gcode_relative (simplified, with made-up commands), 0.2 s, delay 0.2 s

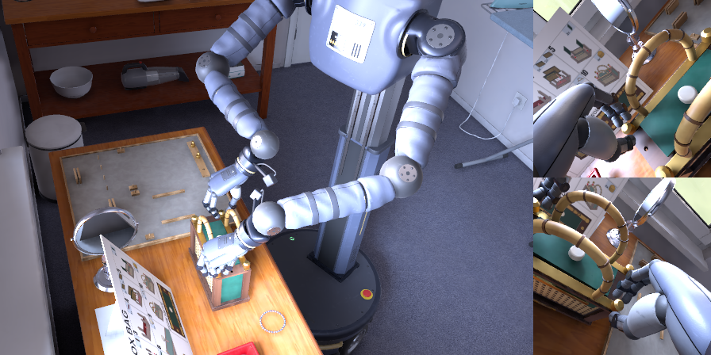R 504 -39 148, 0 -1 -100, 89 -46 0, 19, tips 15 31 124, 24 65 126, 6 65 125, -10 41 57, -22 42 51. L 650 99 149, -1 0 -100, -74 68 1, 20, tips 16 -30 124, 24 -65 126, 6 -63 126, -9 -41 57, -22 -40 52. Base. Camera 1247 684 1202, -58 -46 -67, -68 73 9

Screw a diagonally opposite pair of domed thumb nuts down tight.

T1 G91 G1 X-0.2 Y-0.4 Z-0.3 A0.1 B0.0 C15.2 S21.2
T2 G91 G1 X0.3 Y-0.1 Z0.1 A-0.1 B0.0 C18.2 S21.3
T2 M100 (index) 0.0 1.1 0.0
T2 M100 (ring) -0.5 0.2 1.5
T2 M100 (little) 0.6 1.2 1.2
